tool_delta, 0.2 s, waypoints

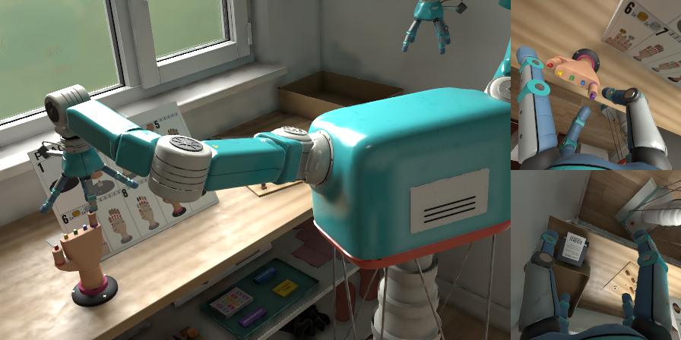R 468 469 1642, 0 100 0, -94 0 -35, 126, tips 0 -73 123, 72 0 123, 0 72 123, -72 0 123. L -382 581 1027, -1 100 2, -43 -2 90, 29, tips 0 21 123, 93 0 112, 0 -21 123, -95 0 110. Base. Camera 797, -3 46 89, 100 7 0

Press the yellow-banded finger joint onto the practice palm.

R500500500 L465518489500500502500i503500497m500500500r499500499 B500500500
